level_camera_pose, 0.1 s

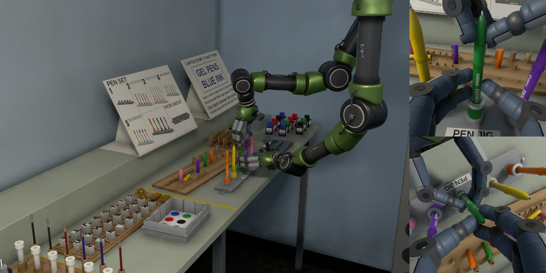R 131 558 1693, -22 96 -19, -68 -29 -67, 0, tips 0 -7 144, 12 10 148, -12 1 144. L 137 621 1686, -88 18 44, 45 0 89, 7, tips 0 12 146, 12 -12 147, -12 -12 146. Base. Camera 1545, 0 30 95, 100 0 0
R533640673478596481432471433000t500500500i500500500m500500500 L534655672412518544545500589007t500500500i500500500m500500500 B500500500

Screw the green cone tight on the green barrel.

R534640673461592494409460486000t500511495i500483492m500496498 L534655672412518544545500589000t500496499i500504499m500503499
